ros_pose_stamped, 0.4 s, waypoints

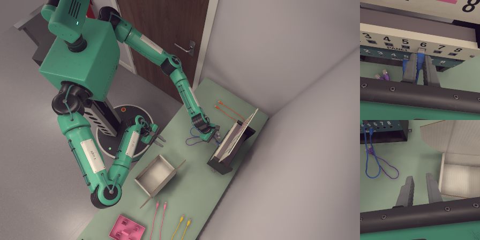R 470 -238 256, 69 -17 -71, -25 -97 0, 23. L 789 -141 180, 68 -30 -67, -41 -91 -1, 12. Base. Camera 585 -512 1396, -4 36 -93, 98 21 4
right_pose: {position: {x: 0.4695, y: -0.2377, z: 0.2560}, orientation: {x: 0.916, y: -0.117, z: 0.380, w: 0.047}}
right_gripper: {position: 0.0226}
left_pose: {position: {x: 0.7889, y: -0.1413, z: 0.1798}, orientation: {x: 0.894, y: -0.193, z: 0.395, w: 0.081}}
left_gripper: {position: 0.0125}
base: {forward: 0.0000, left: 0.0000, turn_left: 0.000}

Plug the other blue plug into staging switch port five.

right_pose: {position: {x: 0.4697, y: -0.2378, z: 0.2558}, orientation: {x: 0.916, y: -0.118, z: 0.380, w: 0.046}}
left_pose: {position: {x: 0.8037, y: -0.1477, z: 0.1808}, orientation: {x: 0.893, y: -0.192, z: 0.400, w: 0.082}}
left_gripper: {position: 0.0000}
base: {forward: -0.0003, left: 0.0001, turn_left: 0.000}
